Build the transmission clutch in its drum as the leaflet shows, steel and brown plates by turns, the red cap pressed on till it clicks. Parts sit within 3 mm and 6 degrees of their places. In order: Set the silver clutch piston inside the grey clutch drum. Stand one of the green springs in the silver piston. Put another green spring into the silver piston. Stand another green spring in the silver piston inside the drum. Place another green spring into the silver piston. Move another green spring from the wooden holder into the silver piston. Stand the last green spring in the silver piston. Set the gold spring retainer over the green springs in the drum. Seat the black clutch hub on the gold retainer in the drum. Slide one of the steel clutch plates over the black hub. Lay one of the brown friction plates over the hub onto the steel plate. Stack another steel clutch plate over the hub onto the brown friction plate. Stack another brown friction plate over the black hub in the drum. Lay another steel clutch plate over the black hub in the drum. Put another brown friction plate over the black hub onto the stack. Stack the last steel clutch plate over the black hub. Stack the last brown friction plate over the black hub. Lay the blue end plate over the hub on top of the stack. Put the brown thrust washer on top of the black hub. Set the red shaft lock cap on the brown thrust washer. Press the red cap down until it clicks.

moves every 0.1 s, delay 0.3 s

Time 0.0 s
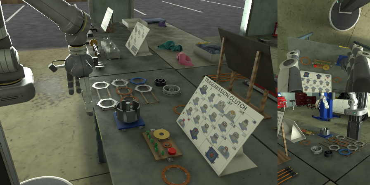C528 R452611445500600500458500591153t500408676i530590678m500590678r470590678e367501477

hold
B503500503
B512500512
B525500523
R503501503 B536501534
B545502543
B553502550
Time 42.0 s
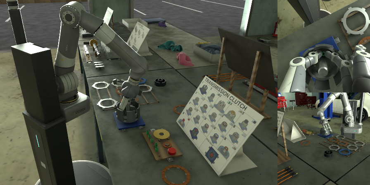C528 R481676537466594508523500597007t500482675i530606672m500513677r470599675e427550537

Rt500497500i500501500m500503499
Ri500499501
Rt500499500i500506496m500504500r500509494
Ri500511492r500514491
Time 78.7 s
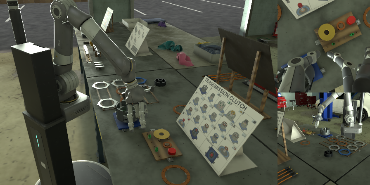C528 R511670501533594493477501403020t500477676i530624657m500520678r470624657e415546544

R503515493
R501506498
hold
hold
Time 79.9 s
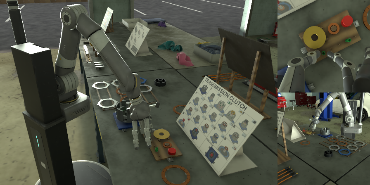C528 R516683490533594492477500403020t500477676i530624657m500520678r470624657e430551532

Rt500504500m500496500
Rt500505500m500495500
Rt500505500m500495500
Rt500505500m500495500
Rt500501499m500498499
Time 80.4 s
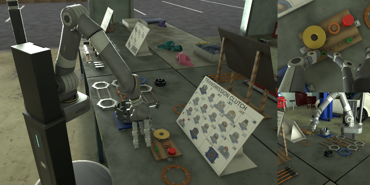C528 R516684490533594492477500403019t500478676i530624657m500519678r470624657e431552531

Rt500504498i500498502m500494497r500497503
Rt500506497i500495505m500490495r500493506
Rt500507497i500493506m500490496r500493506
R500499501i500492506r500492506
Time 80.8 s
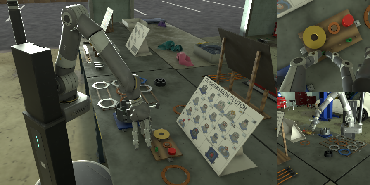C528 R516684490533594492477500403010t500482676i530624657m500515678r470624657e431552531

R500493501i500492506r500492506
R499486501500501500500i500492506r500492506
R496482504500504500500i500492505r500492505
R494481509500509500500i500492505r500492505
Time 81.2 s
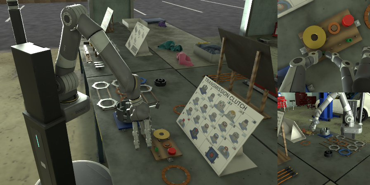C528 R516684490533594492477500403007t500483675i530617663m500513677r470617663e430552532

R488481517500514500500i500492505r500493504
R484480523500518500500i500492505r500493504
R482480527500520501500i500492504
R482482527500521501500r500495502
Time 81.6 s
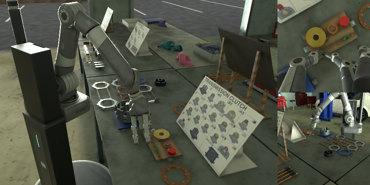C528 R515677492533594490470500405007t500483675i530607670m500513677r470607671e426549537

R482482526500521501500
R480481529500522501500i500497501r500497501
R477480534500525501500r500497501
R475481537500528501500i500498501m500496499r500497501
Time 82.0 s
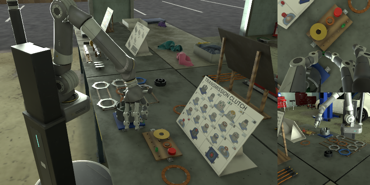C528 R507668503529594481443500418007t500483675i530598675m500513677r470599674e413546547

R476488535500531501500t500497502i500522487m500505503r500521487
R481499529500527501500i500529481m500504502r500529482
R488511520500517501500t500501501i500520487m500498500r500520487
R492521512500509501500t500498501i500511491m500502501r500510492
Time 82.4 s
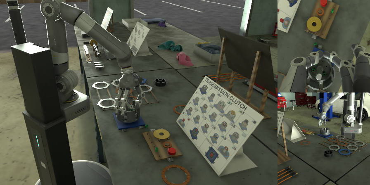C528 R497659518519594472417501445000t500487673i530595676m500507675r470595676e400545552

R496523506t500501500i500503498m500497500r500502498
R498513502t500500501i500503497m500504502r500503497
Rm500503501r500505496
Ri500501499
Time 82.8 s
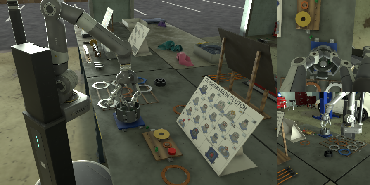C528 R491663527510594467404500471000t500486675i530621660m500509676r470619662e401545553

R500497500500500500500
R501492500r500504496
R500489500
R500489500r500503497
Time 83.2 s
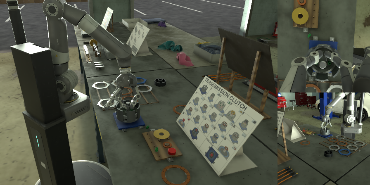C528 R490666527510594467404500471004t500485676i530624657m500512678r470621660e403545553

R500492500r500503497
hold
hold
hold
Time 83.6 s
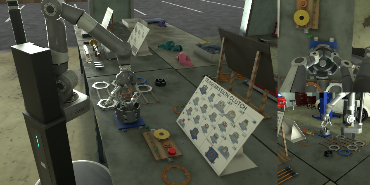C528 R491662527510594467404500471004t500485676i530625657m500512678r470621660e400545553

Rt500496502m500504502r500503497
Rt500481506m500522506
Rt500450508m500538507
Rt500440503m500556501r500503497
Rt500445495m500554495
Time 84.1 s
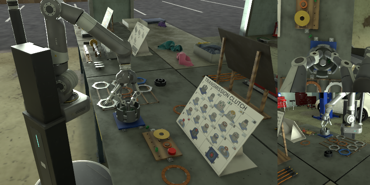C528 R491661527510594467404500471005t500485676i530625657m500513678r470621661e400545553

Rt500467493m500537494r500503497
Rt500480493m500520494r500503497
Rt500489495m500508497r500503497
Rt500492497r500503497
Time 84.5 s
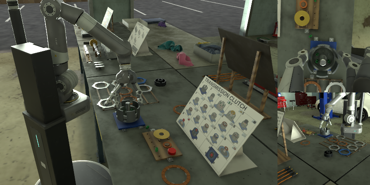C528 R491661527510594467404500472119t500428683i530625657m500570684r470619662e400545553

Rt500504498m500493499r500508493
Rt500510499m500488500r500508493
Rt500510499m500489499
Rt500510499m500489500
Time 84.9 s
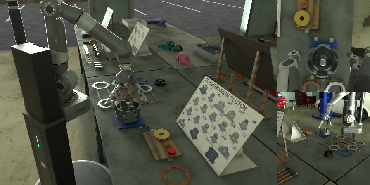C528 R491661527510594467404500472153t500409677i530625657m500590678r470616664e400545553

Rt500508500m500488500
Rt500507500m500488500
Rt500507500m500488500
Rt500507500m500488500
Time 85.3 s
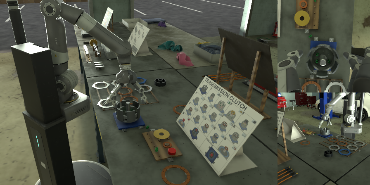C528 R491661527510594467404500472131t500420676i530625657m500575678r470621660e400545553

Rt500508500m500488500
Rt500508500m500488500
Rt500509500m500488496
Rt500509499m500488490
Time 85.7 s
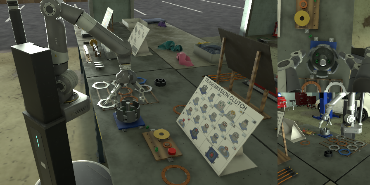C528 R491661527510594467404500472107t500429676i530625657m500560678r470621660e400545553

Rt500510499m500487483
Rt500510500m500488487
Rt500510500m500489493
Rt500512493m500490498
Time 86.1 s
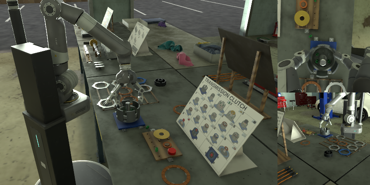C528 R491661527510594467404500472081t500438676i530625657m500543673r470621660e400545553

Rt500512489m500494499
Rt500512485m500494500
Rt500512488m500496500
Rt500509493
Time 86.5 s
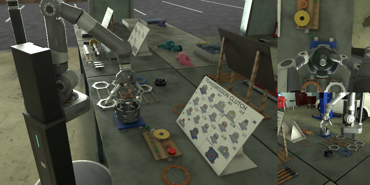C528 R491661527510594467404500472054t500451674i530625657m500528661r470621660e400545553

Rt500507497
Rt500505500
Rt500505501
Rt500503500m500498499
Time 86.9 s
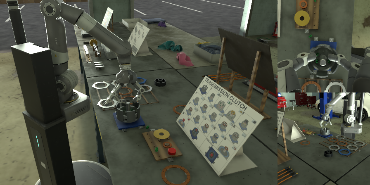C528 R491661527510594467404500472033t500467658i530625657m500523660r470621660e400545553

Rt500504499i500497503m500495498r500502498
Rt500501499i500500501m500499499r500504497
Rt500503499i500497502m500496499r500502498
Rt500502500i500501499m500503501r500504497
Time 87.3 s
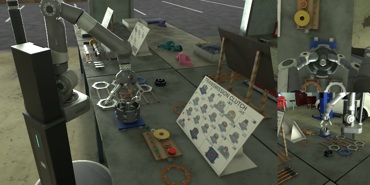C528 R491661527510594467404500472026t500472658i530625657m500522660r470621660e400545553

Ri500503497
Ri500505496
Ri500504496
R502500499501498500500i500502498
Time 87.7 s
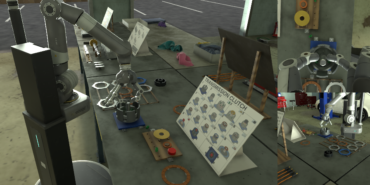C528 R491661527510594467404500472021t500475657i530620661m500519659r470623658e400545553

R506500497502495501500
R510500494503492502500
R514499492505488503500
R515499491506485503500
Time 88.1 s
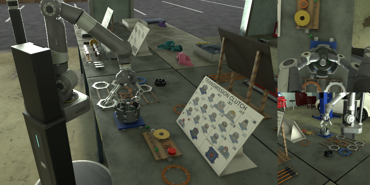C528 R491661527510594468405500470023t500475658i530624657m500522660r470624658e400545553

R516500490506485503500
R516500490505485504500
R517499490505485504500
R517499491505485504500
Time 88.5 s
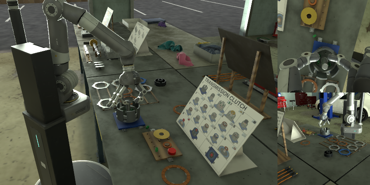C528 R496661524511596476411499454023t500476657i530625657m500522660r470624658e404545551

R516500491505485505500
R516500491504485505500
R517500490504485505500
R516500491504485505500
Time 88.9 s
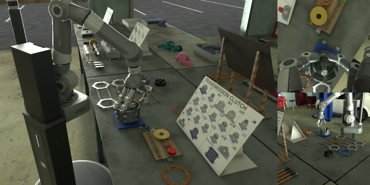C528 R504661520509599487424498435023t500476657i530625657m500522660r470624658e413545549

R515500492503486505500
R513500494502489504500
R509500496501493503500
R504500498501496502500
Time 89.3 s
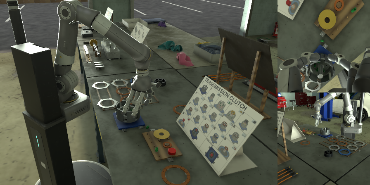C528 R511661516503600495442497419023t500476657i530625657m500522660r470624658e424548545

R501500499
hold
hold
R500509500t500496500m500504500
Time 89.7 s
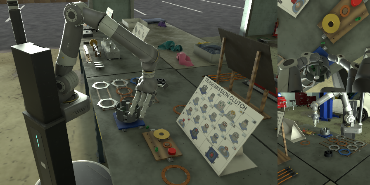C528 R515661514498600497453497412023t500476657i530625657m500522660r470624658e431550543

R500519500
R500524500
R500523500
R500523500
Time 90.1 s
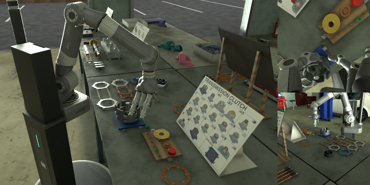C528 R515663514498600497453497412025t500475657i530625657m500523660r470624658e431550543

R500523500
R500523500
R500523500e510505495
R500521501e509505494
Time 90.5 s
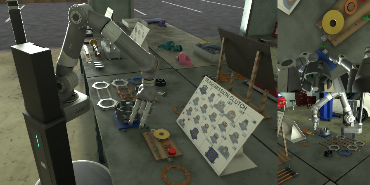C528 R515674514498600498453497412031t500472657i530625657m500526660r470624658e436552542

R500518500
R500510500
hold
hold
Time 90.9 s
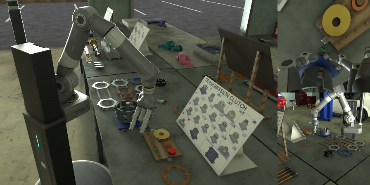C528 R515684514498600497453497412031t500472657i530625657m500526660r470624658e441555539

hold
hold
R500506501500499500500
R500511501
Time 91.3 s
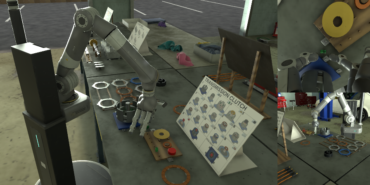C528 R515686514498600497453497412031t500472657i530625657m500526660r470624658e443555539

R501512500
R501509500
R500508500
R500507500
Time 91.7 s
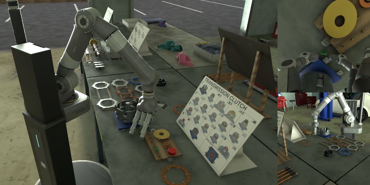C528 R515689514498600497454497411031t500472657i530625657m500526660r470624658e444556539

R500504500
hold
hold
Rt500506500m500495500
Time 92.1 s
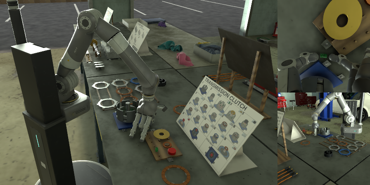C528 R515693514498600497454497411031t500472657i530625657m500526660r470624658e446557538

hold
Rm500495500
Rt500503500m500495500
Rm500495500
Rt500502500m500495500
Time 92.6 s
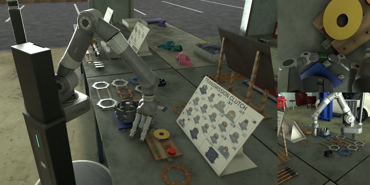C528 R515693514498600497454497411024t500476657i530625657m500523660r470624658e447557538

Rt500499500m500499499
Rt500501499i500495504m500497498r500498502
Ri500493506r500494505
R500498500t500503499i500492506m500495498r500492507
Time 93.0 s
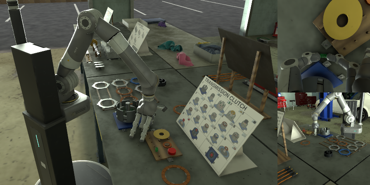C528 R515693514498600497454497411017t500478658i530625657m500518661r470624658e446557538

R500494500i500492506r500492506
R500492500i500492506r500493505
R500491500t500503499i500492505r500494504
R500491500i500492505r500493504
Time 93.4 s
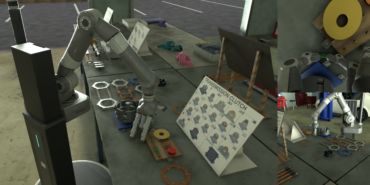C528 R515692514498600497454497411016t500478657i530617663m500517659r470617664e446557538

R499493500i500492505r500493504
R499497500i500493504r500493504
Ri500494503m500496499r500493504
Rt500502500
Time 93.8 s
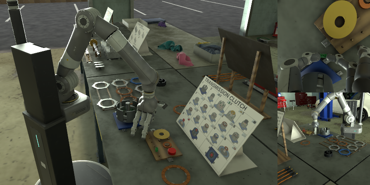C528 R515688514499600497454497411016t500478658i530607670m500517659r470608669e444556539

Rt500502501i500523484m500499502r500521485
Rt500504501m500498502
Rt500505501m500497502
Rt500505500m500496500
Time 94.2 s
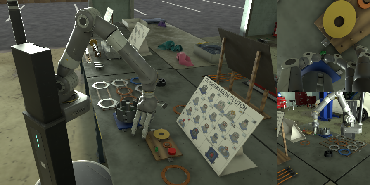C528 R515688514498600497454497411008t500481657i530601673m500512658r470602673e444556539

R500497500499499500500t500505500m500496500
R500488500499497500500t500504500r500501499
R500485500500497500500t500504500
R500492500t500500499m500498499
